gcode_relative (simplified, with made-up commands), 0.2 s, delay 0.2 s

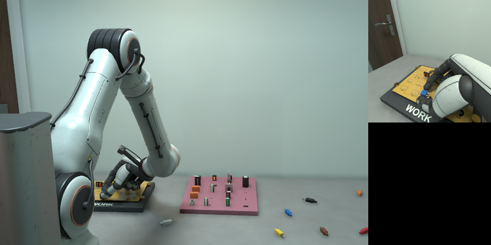R 664 102 45, -1 67 -74, 96 22 18, 6, tips 33 45 175, 30 88 179, 8 57 91, -14 53 83, -30 54 77. Base. Camera -658 -344 593, 96 14 -23, 13 -99 -3

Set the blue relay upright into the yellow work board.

G91 G1 X0.0 Y0.0 Z0.0 A0.0 B0.0 C0.0 S5.0
M100 (thumb) -0.6 3.9 -0.2
